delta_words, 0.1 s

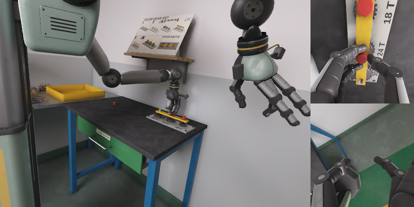R 274 87 409, 38 91 18, 42 1 -91, 50, tips 0 -35 145, 23 102 129, 0 33 147, -23 103 129. L 136 291 945, 4 100 4, -65 6 -75, 19, tips 0 18 145, 23 0 145, 0 -19 147, -23 -4 145. Base. Camera 1153, 3 25 97, 99 -11 0

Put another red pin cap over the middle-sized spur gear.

R right 0 open 1t500500500i500501500m500500500r500500500 L right 0 open 1t500501500i500499500m500499500r500499500 B500500500
